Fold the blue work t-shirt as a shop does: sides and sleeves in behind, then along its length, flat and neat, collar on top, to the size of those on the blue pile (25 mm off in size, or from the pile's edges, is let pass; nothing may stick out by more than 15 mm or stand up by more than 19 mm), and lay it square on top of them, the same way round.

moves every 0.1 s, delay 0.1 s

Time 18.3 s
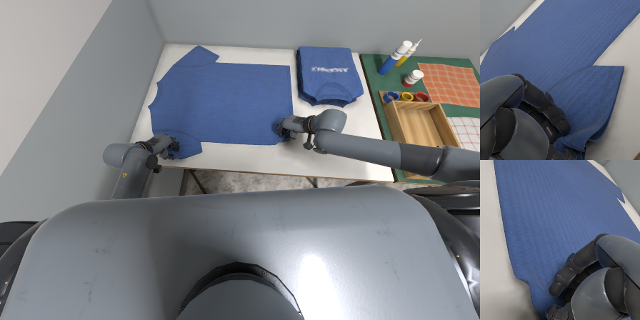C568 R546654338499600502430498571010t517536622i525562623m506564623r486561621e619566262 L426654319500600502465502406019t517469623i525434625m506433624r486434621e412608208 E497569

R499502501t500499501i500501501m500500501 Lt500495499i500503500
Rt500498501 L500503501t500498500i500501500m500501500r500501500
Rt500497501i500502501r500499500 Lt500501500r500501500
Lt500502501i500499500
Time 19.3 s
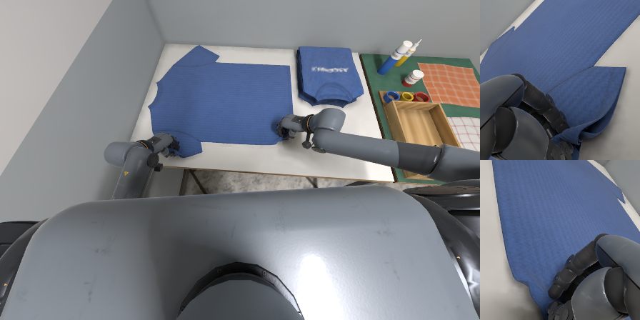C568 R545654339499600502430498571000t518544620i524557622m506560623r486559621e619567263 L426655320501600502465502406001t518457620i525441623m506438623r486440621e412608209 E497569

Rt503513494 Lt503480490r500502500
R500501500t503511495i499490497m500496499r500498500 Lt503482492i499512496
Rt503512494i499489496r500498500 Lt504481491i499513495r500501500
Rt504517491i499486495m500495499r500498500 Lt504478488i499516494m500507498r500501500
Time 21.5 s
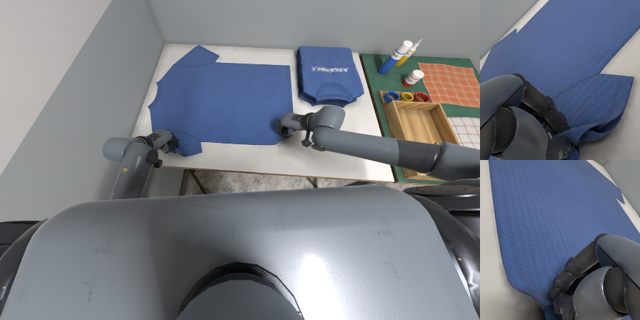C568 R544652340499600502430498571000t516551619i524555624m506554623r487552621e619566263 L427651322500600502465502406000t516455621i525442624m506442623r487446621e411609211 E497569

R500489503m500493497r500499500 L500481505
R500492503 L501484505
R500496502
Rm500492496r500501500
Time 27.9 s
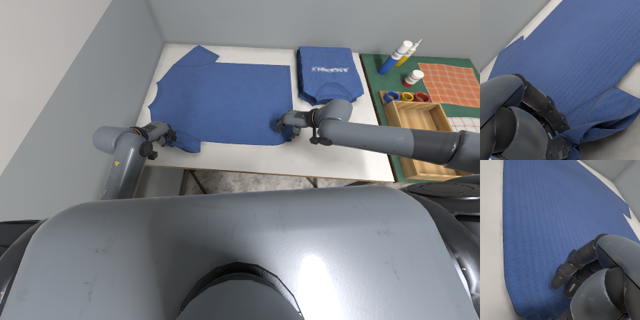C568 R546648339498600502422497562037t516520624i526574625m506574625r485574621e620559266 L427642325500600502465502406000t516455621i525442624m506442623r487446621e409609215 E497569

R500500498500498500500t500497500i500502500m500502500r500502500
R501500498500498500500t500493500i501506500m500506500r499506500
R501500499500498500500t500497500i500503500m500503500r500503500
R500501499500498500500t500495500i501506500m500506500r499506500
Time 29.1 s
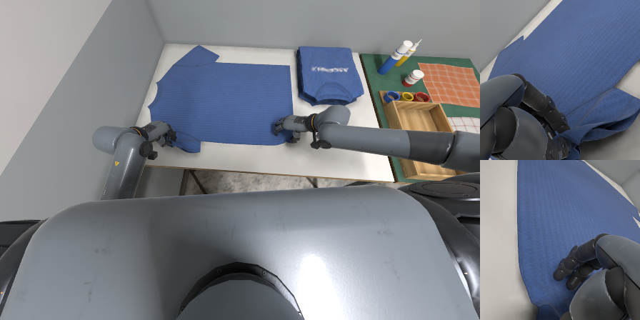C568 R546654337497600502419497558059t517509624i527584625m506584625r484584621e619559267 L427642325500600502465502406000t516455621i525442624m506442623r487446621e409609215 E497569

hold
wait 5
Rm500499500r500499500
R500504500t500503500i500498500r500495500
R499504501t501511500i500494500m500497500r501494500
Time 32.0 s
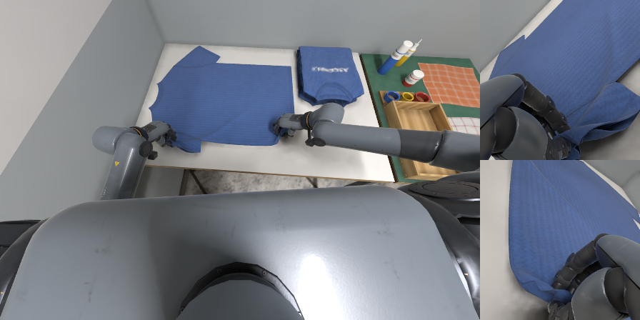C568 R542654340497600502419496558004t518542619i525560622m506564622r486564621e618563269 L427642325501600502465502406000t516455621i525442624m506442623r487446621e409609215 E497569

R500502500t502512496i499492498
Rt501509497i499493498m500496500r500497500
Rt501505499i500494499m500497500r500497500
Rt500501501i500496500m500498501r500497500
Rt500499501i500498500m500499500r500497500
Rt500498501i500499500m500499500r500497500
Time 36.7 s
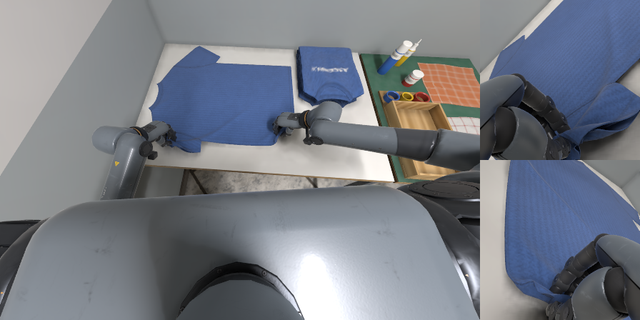C568 R541654341497600502419496558002t517540622i524557624m506558624r487555621e617564270 L427642325500600502465502406000t516456621i525442624m506442623r487446621e409609215 E497569

hold
Ri498481492r500498500
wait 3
Rm500490496r500498499
R501499500
R503496501
R503493502t505532483r500498500
R502490502i498480491
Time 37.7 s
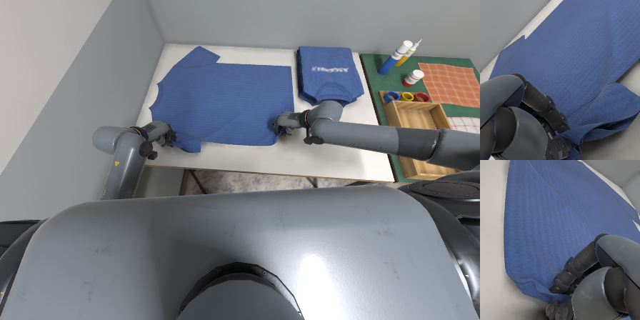C568 R541653341497600502419496558001t517539623i524557624m506558624r487554621e617563270 L427642325500600502465502406000t516456621i525442624m506442623r487446621e409609215 E497569

R502489502
R502491502r500498499
R502495502
hold
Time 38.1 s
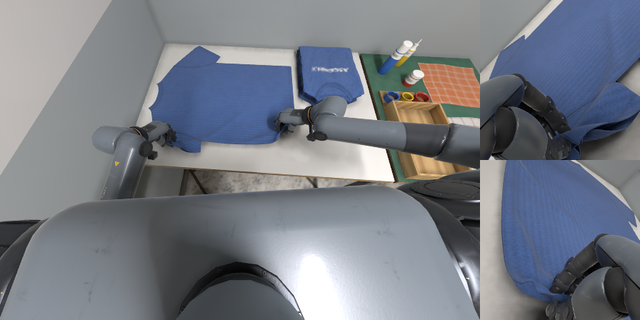C568 R542649342497600502419497558002t517539623i524557624m506558624r487554622e618560270 L427642325500600502465502406000t516456621i525442624m506442623r487446621e409609215 E497569

hold
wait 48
R499500496 L499501496
R499500492 L498501492
R498501488500500499500 L498502488499500500500
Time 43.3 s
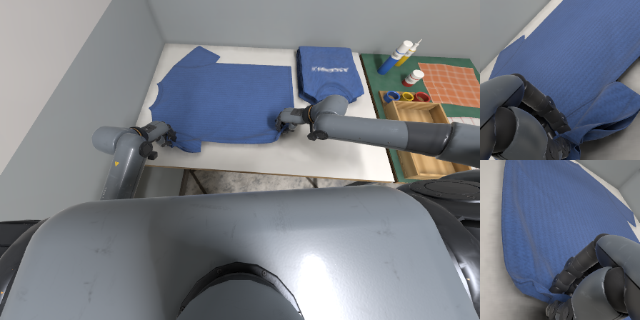C568 R542649341497600502419497558002t517539623i524557624m506558624r487554621e618559270 L427643324500600502465502406000t516456621i525442624m506442623r487446621e409609214 E497569

R498501486 L498503486
R498501485499500499500 L498504484
R498502483 L498503483499500501500e506494483
R498502483 L497503483e506494483
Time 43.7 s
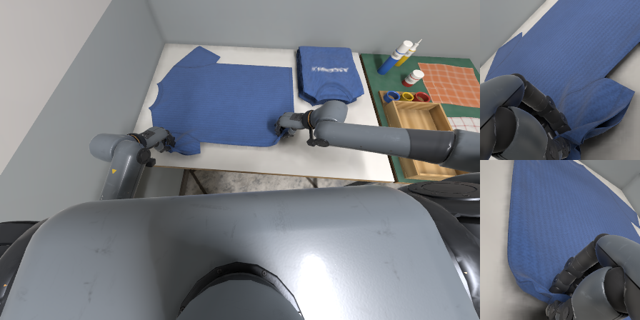C568 R541649336498600501419498558002t517539623i524557624m506558624r487554621e619559267 L426644319500600501465501406000t516456621i525442624m506442623r487446621e409607208 E497569

R497501483499500499500 L497503483
R497501484 L498503484
R497501486 L498503485
R498501488 L498503487499500500500
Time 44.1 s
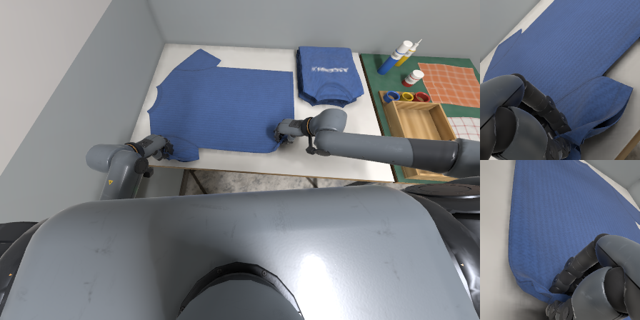C568 R540650329500600500419499559002t517539623i524557624m506558624r487554621e620560263 L425645311500600501465500406000t516456621i525442624m506442623r487446621e411604201 E497569

R499501490 L499502490
R500501494 L499501494
hold
hold
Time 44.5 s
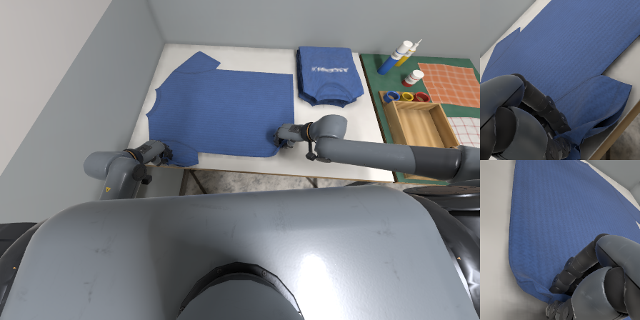C568 R540650325499600500419499559002t517539623i524557624m506558624r487554621e621560261 L424646307500600500465500406000t516456621i525442624m506442623r487446621e412601197 E497569

hold
R500500500500500499500
L500500500
hold
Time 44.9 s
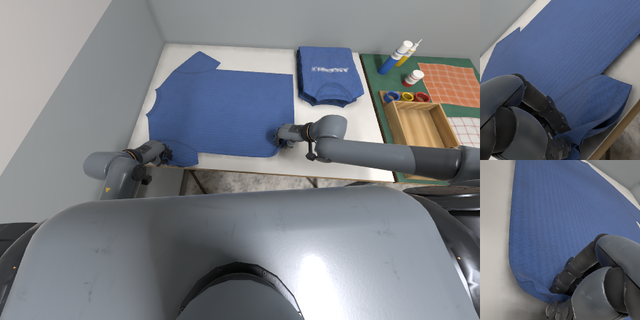C568 R540650325500600500419500559002t517539623i524557624m506558624r487554621e621560261 L424646307500600500465500406000t516456621i525442624m506442623r487446621e412601197 E497569

hold
R500499501500503500500 L501496504
R500497503500507500500 L501491508500499500500
R500496504500510500500 L501487510500498500500
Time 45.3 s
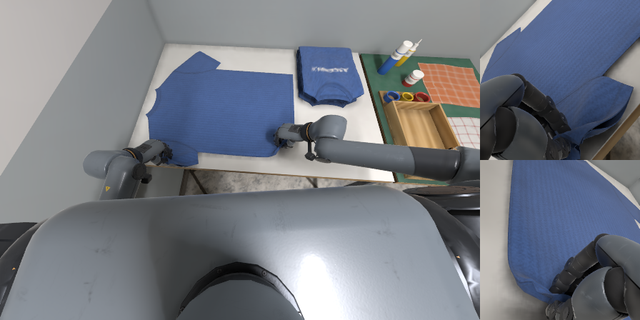C568 R540650325500600500421500561002t517539623i524557624m506558624r487554621e621560260 L424645308500600500465500406000t516456621i525442624m506442623r487446621e412602198 E497569

R500496504500510500500 L501486511500498500500
R500496504500511500500 L501485513500498500500
R500496505500513500500 L501485514500498500500
R500496506500514500500 L502485516500497500500
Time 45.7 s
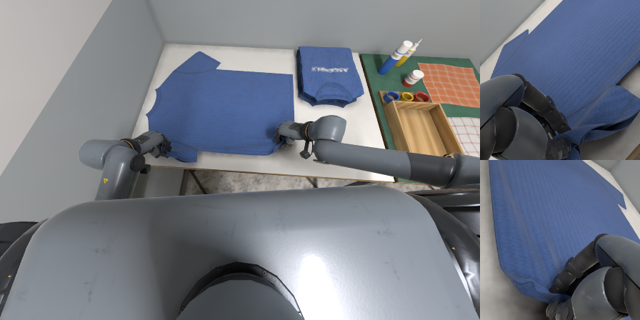C568 R540648327500600500432500573002t517539623i524557624m506558624r487554621e621564258 L425639313500600500469500405000t516456621i525442624m506442623r487446621e410604203 E497569

R501496506501514500500 L502485517500497500500
R501496506501515500500 L502485519500497500500
R501496507500516500500 L502485520500497500500
R500497508500517499500 L502486522500497500500
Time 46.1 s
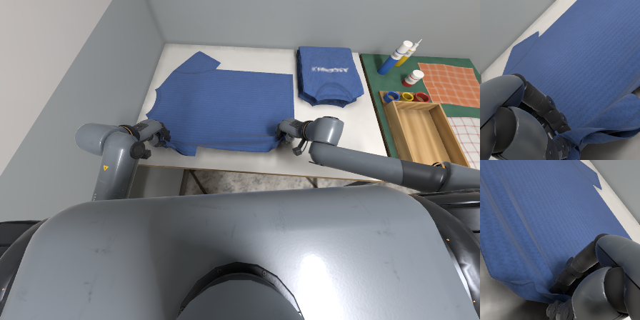C568 R540646330500600500450500586001t516539623i524557624m506558624r487554622e620570254 L426633321500600500473500404000t516456621i525442624m506442623r487446621e409608212 E497569

R500497508500517499500 L502486524500496501500
R500497508500518500500e493517500 L503486526500495500500
R501497509500518500500 L504486527501495500500
R501497510501518499500 L503487528501495500500
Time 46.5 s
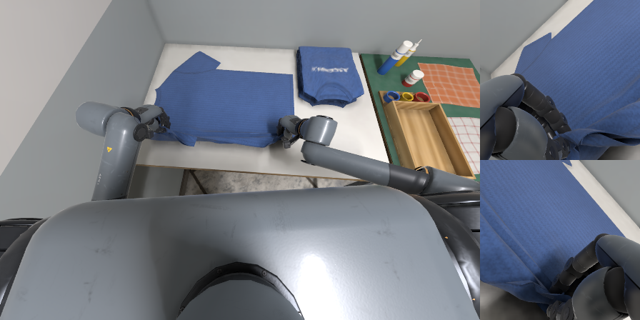C568 R541645333500600500474500597001t516539622i524556624m506558624r487554622e617577253 L427627332500600499479499402000t516456621i525442624m506442623r487446621e407611226 E497569

R500497510501519499500 L503488528500495500500
R500498510500519500500 L503490529500494500500
R500498510500519500500r500497499 L503493530500494500500
R501499509500519499500 L504497530500495500500
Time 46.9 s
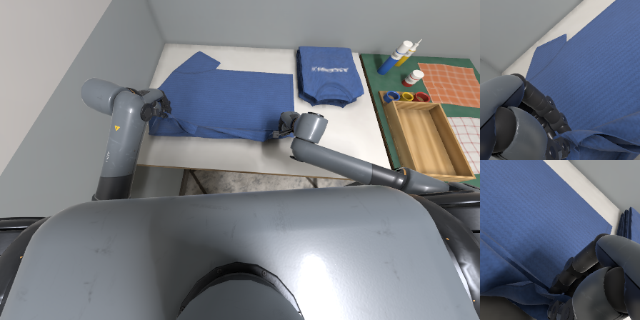C568 R541644337500600500502500600001t515539622i524556624m506558624r487555622e612586254 L428622344500600500488500401000t516456621i525442624m506442623r487446621e408613240 E497569

R500500508500519499500 L504500529501495500500
R500500508500519500500r501493497 L503504529501495500500
R500500508501518500500 L502507529501494501500
R501502508500518499500e484514510 L503510528500495501500
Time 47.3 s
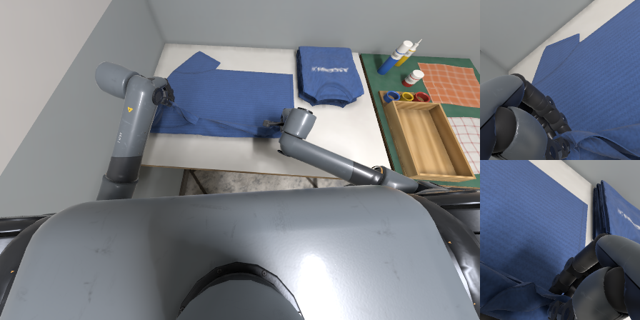C568 R541644341500600500530500595002t515539622i524556624m506558624r487553621e604595257 L430623357500600500495500400000t516456621i525442624m506442623r487446621e410612253 E497569

R501502507500517499500e483512512 L503511527500495500500
R500502507500517500500e483512510 L503512525501495500500
R500502507500516500500 L502512522501495500500
R501501506500515499500 L502512519501496500500
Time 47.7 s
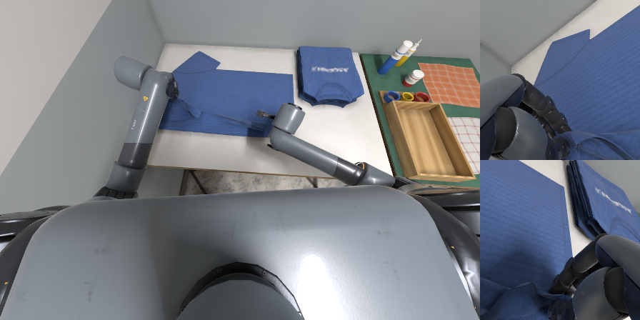C568 R542645344500600500554500584001t515539622i524556624m506558624r487549620e597601261 L431628368499600500503500400000t516456621i525442624m506442623r487446621e413611262 E497569

R501501506501515499500 L502513518501497500500
R500502506501514500500 L501514516500497500500
R500503505500513500500 L501514515
R501503505500512500500 L501514512501498500500
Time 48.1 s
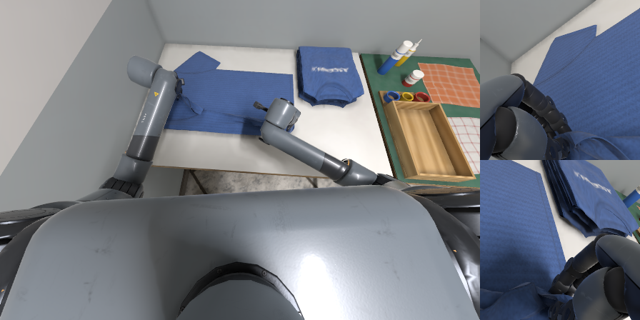C568 R542646347500600500571500571001t514540622i524556624m506559624r487549620e590605265 L432634376500600499508499400000t516456621i525442624m506442623r487446621e416610267 E497569

R500503505500511499500 L501513511501498500500
R500503504500510499500 L501513509500498500500
R500502503500508500500 L501511508500498500500
L501506505
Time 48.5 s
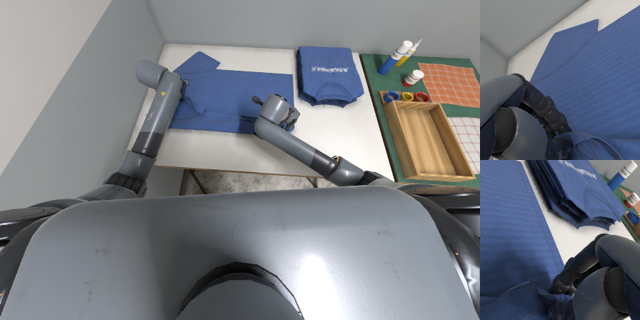C568 R542647349501600500581500558001t514540622i524556624m506559624r487549620e584608268 L432640380500600499511499401000t516456621i525442624m506442623r487446621e418610270 E497569

R500500500500501500500 L500502501
hold
R500500500m500489495
hold
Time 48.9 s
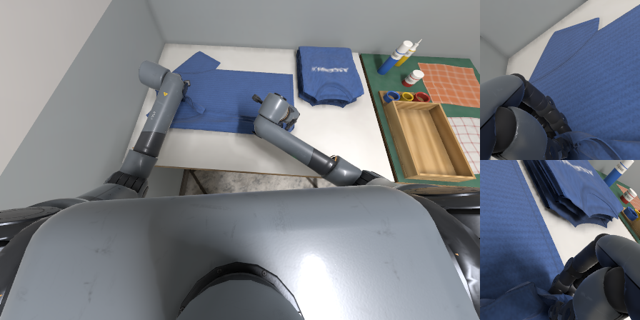C568 R542647349500600500582500557001t514540622i524556624m506559624r487549619e583608268 L432641381500600500511500401000t516456621i525442624m506442623r487446621e419610271 E497569

hold
hold
hold
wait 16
R501501500 L500504503500499500500
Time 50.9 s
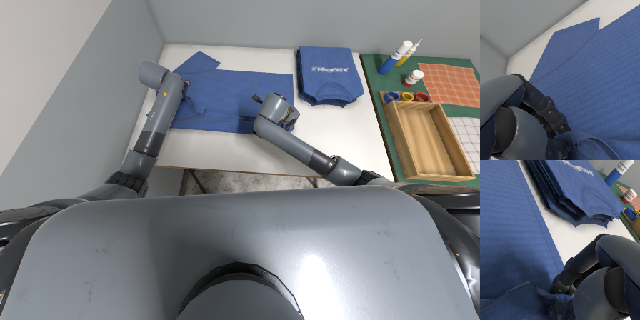C568 R542647349500600500582500557001t514540622i524556624m506559624r487549619e583608268 L432641381500600500511500401000t516456621i525442624m506442623r487446621e419610271 E497569

R501503501 L500508505
R502504501500501500500 L501511506500499500500
R501504501 L501513507
R501505501 L501513508500499500500
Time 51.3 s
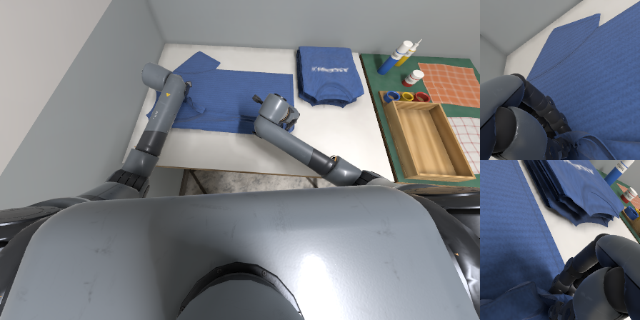C568 R543648349500600500583500556001t514540622i524556624m506559624r487549619e583608268 L432644383500600499513500401000t516456621i525442624m506442623r487446621e420609272 E497569

R501505501 L501513508500498500500
R502504501 L501512507
R502503501 L501509505501499500500
L501504503
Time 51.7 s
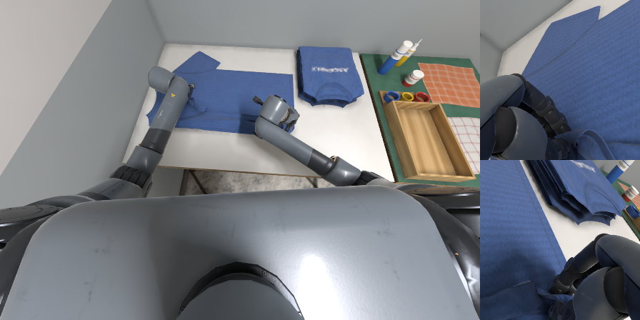C568 R543650350500600500583500556001t514540622i524556624m506559624r487549619e583609268 L432650387500600499515499401000t516456621i525442624m506442623r487446621e422609274 E497569

hold
hold
hold
hold
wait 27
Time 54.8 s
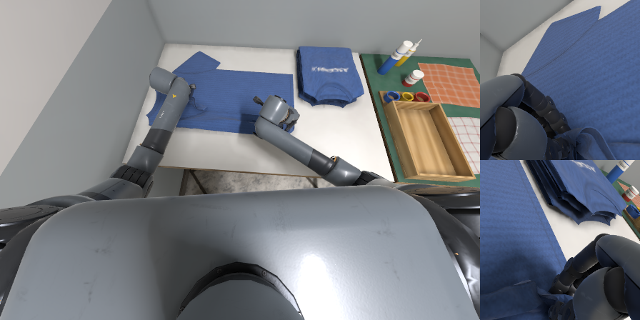C568 R543651350500600500583500556001t514540622i524556624m506559624r487549619e583608268 L433650387500600500515500401000t516455621i525442624m506442623r487446621e422609275 E497569

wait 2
Rt507530485i499483492 Lt505476488i499517493m500508497
Rt505519493i499490496m500493498r500503500 Lt503487494i499511496m500505498r500499500
Rt503501500i500500499m500499500r499509501 L500500501t502504501i500502499m500500501r500495500
R501500501t503494501i500505500m500501500r499509501 L499500502t501511503i500498501m500498501r499494500
R502500502t503492501i501506501m500503500r499512501e504497502 L499500503t501514503i500495501m500495501r499492500
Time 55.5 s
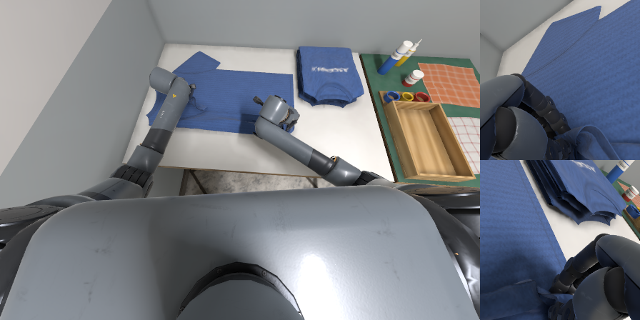C568 R543651350500600500583500556003t515538623i524557624m506559625r487554620e583608268 L433651387500600500515500401000t516458621i524442624m506442624r487443621e422609275 E497569

R503500502t502491501i501507501m500505500 L499500503t501514502i501494501
R503500501m500504500 L500500502t500507500m500496500r500496500
R503500501t500496500i500504500m500504500r500504500 L500500502t500504500i500496500m500497500r500496500
R502500501t500497500i500503500m500503500r500503500 L500500503m500497500
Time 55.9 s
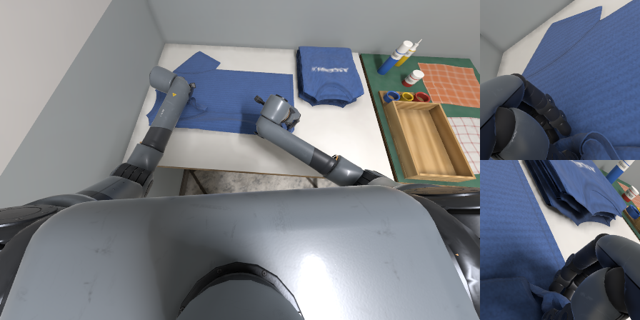C568 R545651351500600500583500556018t517529624i525564625m506564625r486564621e584608268 L432651388500600500515500401018t517472624i525436625m506437625r486437621e422608276 E497569

R502500502t500496500i500504500m500504500r500504500 L500500503t500503500i500496500m500496500r500496500
R502500502r500503500 L499500503t500503500i500496500m500496500r500496500
R503500502t500495500i500504500m500505500r500505500 L499500503t500504500i500495500m500495500r500495500
R503500502 L499500503i500497500m500497500
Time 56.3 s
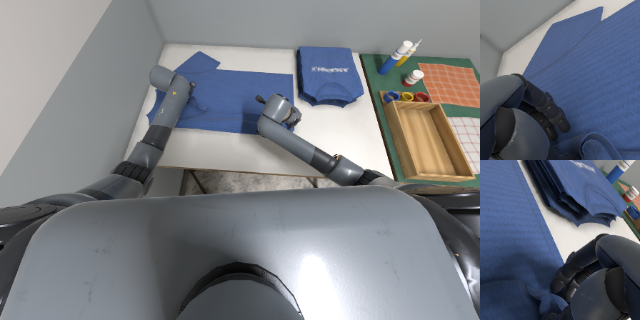C568 R545651351500600500583500556026t517526624i525568625m506568625r486568621e584607268 L432651390500600500515500401026t517474624i525432625m506432625r486432621e423608277 E497569

R503500501t500495500i500505500m500505500r500505500 L500500503t500505500i500496500m500495500r500495500
R502500501t500497500i500503500m500503500 L500499503m500497500r500497500
R502500501t500495500i500505500m500505500r500505500 L500499502t500506500i500495500m500495500r500495500
R503499502t500497500i500503500m500503500r500503500 L499500502t500503500i500497500m500498500r500498500
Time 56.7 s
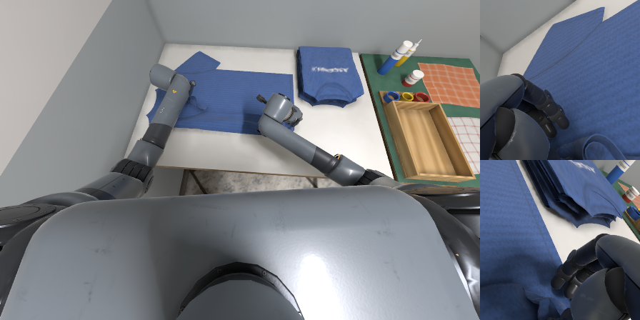C568 R546651352500600500583500556035t517521624i526572625m506573625r485573621e585607268 L432651391500600500515500401035t517479624i526428625m506427625r485427621e423607278 E497569

R503499502t500495500i501505500m500505500r500505500 L499500503t500505500i501495500m500495500r500495500
R502500502 L500500503
hold
Rt500498500 L500500500
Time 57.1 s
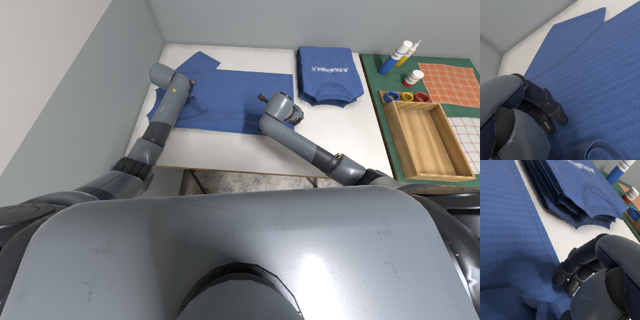C568 R548651353500600500583500556045t517516624i526578625m506578625r485578621e585607269 L432651392500600500515500401045t517484624i526422625m506422625r485422621e423606279 E497569

Lt500501500
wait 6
R503501502 L499502504
R507502505 L499504508
R508502507 L499504510
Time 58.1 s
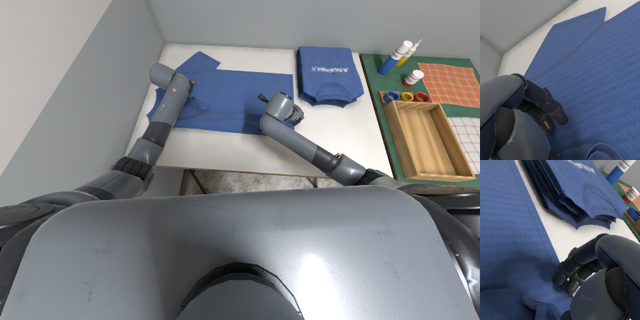C568 R548651353500600500583500556047t517515624i526578625m506578625r485578621e585607269 L432651393500600500515500401046t517485624i526422625m506422625r485422621e423606280 E497569

R508501507500499500500 L499502511
R508500507 L499500511
R508500507 L499499511500501501500
R508500507500499500500 L499500510
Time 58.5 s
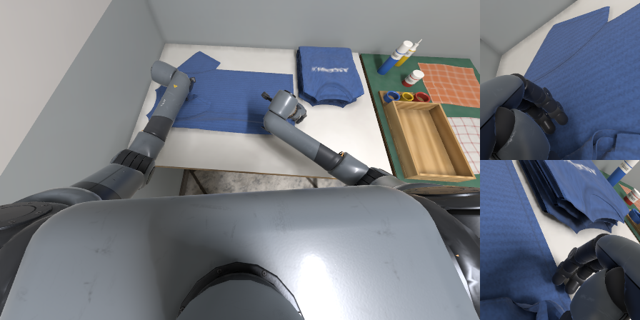C568 R551651356500600500582500557047t517515624i526578625m506578625r485578621e586606269 L431652397500600500515500401046t517485624i526422625m506422625r485422621e425603284 E497569

R508499507 L499500511500501500500
R508499507 L499500511
R508500507 L499499511
R508500507500499500500 L499499511501501500500
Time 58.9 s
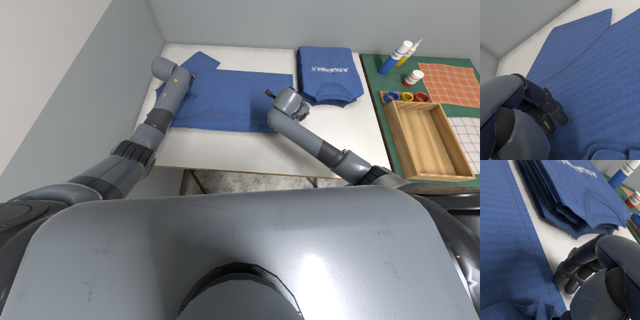C568 R555651359500600500582500558047t517514624i526578625m506578625r485578621e587605270 L431652402500600499514499401046t517485624i526422625m506422625r485422621e426599289 E497569

R508500507 L500500512
R507500507 L500500512500501500500
R508500507 L500499512
R508500507500499500500 L500500512
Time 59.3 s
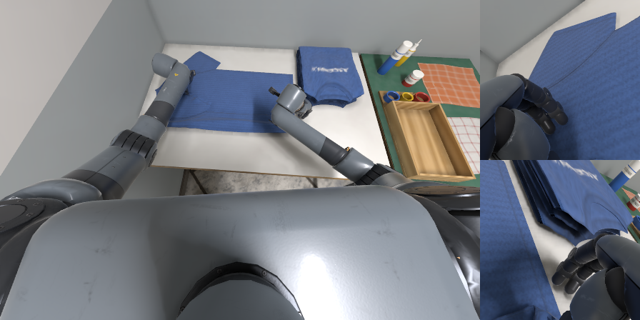C568 R558651362500600500581500558047t517514624i526578625m506578625r485578621e588604271 L431652407500600500512500401046t517485624i526422625m506422625r485422621e429595294 E497569

R508500506 L500500511
L500499507
R502499501
hold
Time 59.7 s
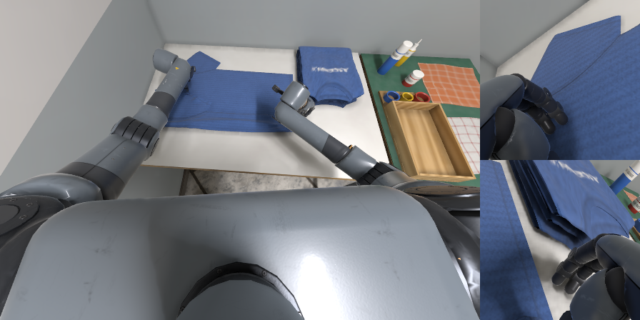C568 R561652364500600500581500559047t517514624i526578625m506578625r485578621e589603272 L431652412500600500512500401046t517485624i526422625m506422625r485422621e431590299 E497569

hold
hold
R505500506 L499498503t500501500i500499500m500499500r500499500
R509499511i500501500m500501500r500501500e503495507 L497495505500499500500t500502500i500498500m500498500r500498500
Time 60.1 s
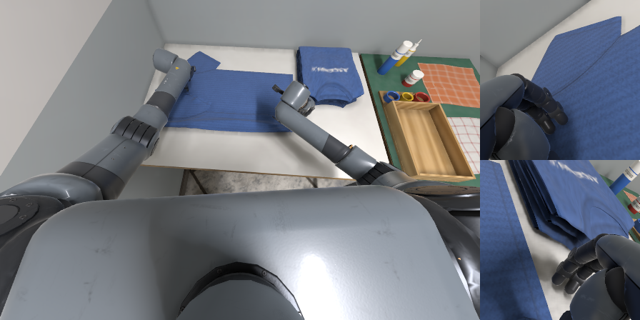C568 R561651365500600500581500559047t517514624i526578625m506578625r485578621e589603272 L431652412500600500512500401046t517485624i526422625m506422625r485422621e432590299 E497569

R506496513 L496492506500498500500t500503500i500497500m500497500r500497500
R499492513t500498500i500502500m500502500r500502500 L495490505500497500500t500502500r500498500
R493483513i500502500 L495489503500497500500t500502500
R488477513i500502500m500502500r500502500 L495488500500498501500i500499500m500499500r500499500
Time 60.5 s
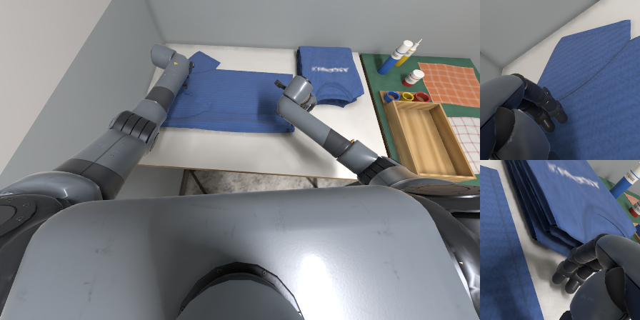C568 R563650370500600500581500559048t517514624i526579625m506579625r485579621e589601276 L429649414500600500515500401051t517487624i527419625m506419625r484419621e432587301 E497569

R485477514t500498500i500502500r500502500 L495487498500498500500
R484481515t500498500i500502500m500502500r500502500 L494486497500497500500t500501500i500499500m500499500r500498500
R482484516500501500500i500502500 L493486497500497500500i500499500
R480486516t500498500i500502500m500502500r500502500 L492486497500497500500t500501500i500498500m500499500
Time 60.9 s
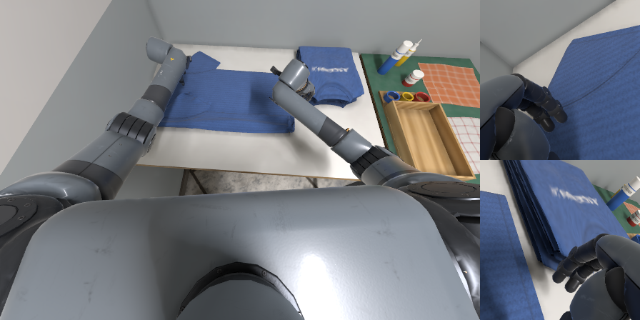C568 R558640376500600500581500559053t517512624i527581625m506581625r484582621e584599283 L427643414500600500519500402053t517488624i527419625m506418625r484418621e430588300 E497569

R479487515501501500500 L491486496500497500500i500499500
R478488513501502500500t500498500i500502500m500502500r500502500 L491486495500498500500t500501500i500499500m500499500r500499500
R478491512e483492518 L492487495500498500500
R478493511 L492487496500498500500t500501500m500499500
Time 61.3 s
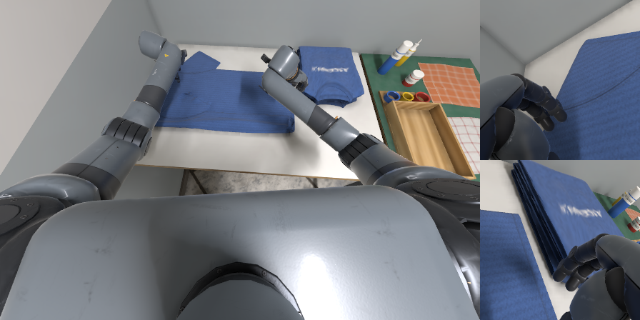C568 R549635383500600500582500557057t517510624i527583625m506583625r484583621e577598291 L423638412500600500523500403055t516489624i527417625m506417625r484417621e426590298 E497569

R481495510t500499500m500501500 L493490496
R484497508500501500500 L494492496499499500500
R491498504 L497495498
hold
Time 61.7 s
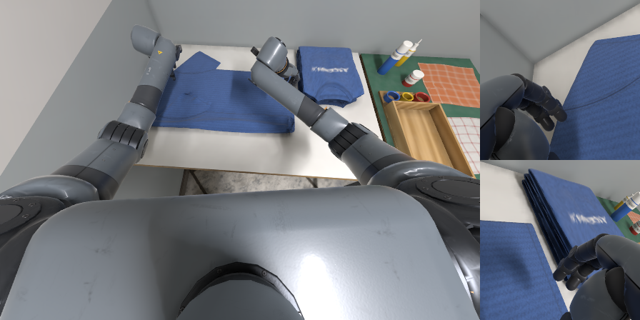C568 R541633387500600500583500557059t517509624i527584625m506584625r484584621e570595297 L420633410500600500525500403056t516490624i527417625m506417625r484416621e424591297 E497569

hold
hold
hold
B501500499
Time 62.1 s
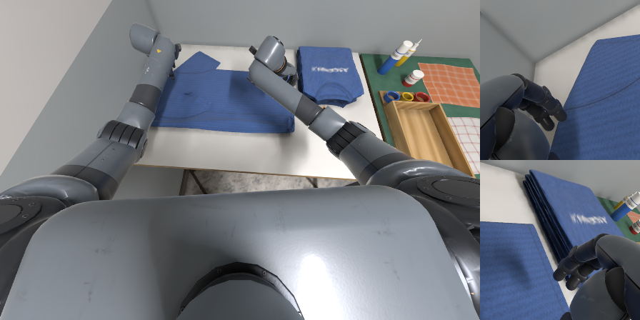C568 R540633387500600500583500556059t517509624i527584625m506585625r484584621e569595297 L420633410500600500525500403056t516490624i527417625m506417625r484416621e424590297 E497569

B507500497
B519500491
B533500485
B544499480
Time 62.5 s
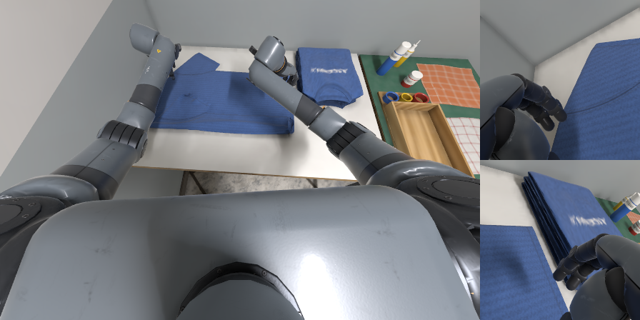C568 R540632388500600501583499556059t517509624i527584625m506585625r484584621e569595299 L420632411500600500525500403056t516490624i527417625m506417625r484416621e424591299 E497569

B551499477
R501502502 B555499476
B555499476
B551499477
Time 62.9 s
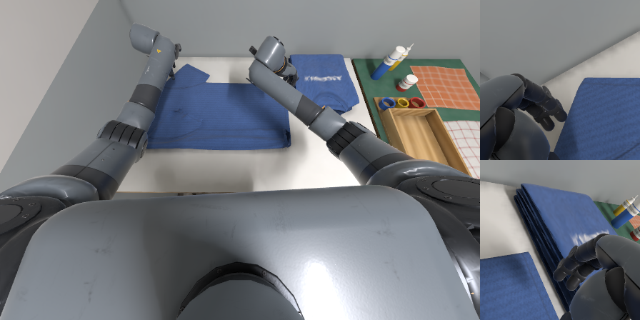C569 R540633387500600500583500556059t517509624i527584625m506585625r484584621e569595297 L420633410500600499525500403056t516490624i527417625m506417625r484416621e424590297 E497569

B543499481
R500499499 B532499487
B519500493
hold
